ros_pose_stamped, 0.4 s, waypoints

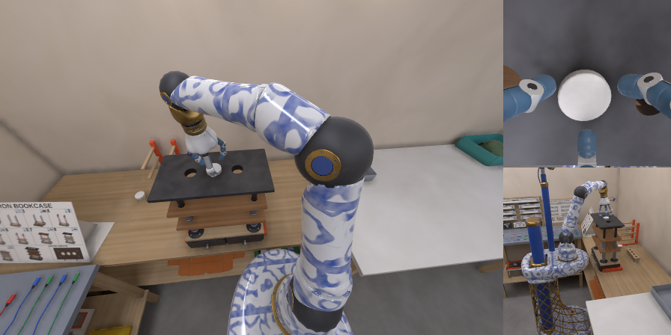R 429 233 1218, 11 -11 -99, -34 -94 6, 60, tips 0 -38 146, 33 19 147, -33 19 146. Base. Head -6 46. Camera 20 143 1607, 70 -7 -72, -10 -100 0
pose: {position: {x: 0.4290, y: 0.2331, z: 1.2176}, orientation: {x: 0.982, y: -0.172, z: 0.066, w: 0.044}}
gripper: {position: 0.0597}
thumb: {thumb_x: 0.0000, thumb_y: -0.0379, thumb_z: 0.1463}
index: {index_x: 0.0325, index_y: 0.0188, index_z: 0.1466}
middle: {middle_x: -0.0330, middle_y: 0.0189, middle_z: 0.1463}
base: {forward: 0.0000, left: 0.0000, turn_left: 0.000}
head: {pan: -0.100, tilt: 0.797}

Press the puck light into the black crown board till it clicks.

pose: {position: {x: 0.4289, y: 0.2331, z: 1.2211}, orientation: {x: 0.982, y: -0.172, z: 0.065, w: 0.044}}
gripper: {position: 0.0532}
thumb: {thumb_x: 0.0000, thumb_y: -0.0329, thumb_z: 0.1463}
index: {index_x: 0.0280, index_y: 0.0163, index_z: 0.1466}
middle: {middle_x: -0.0285, middle_y: 0.0164, middle_z: 0.1463}
base: {forward: 0.0000, left: -0.0001, turn_left: 0.000}
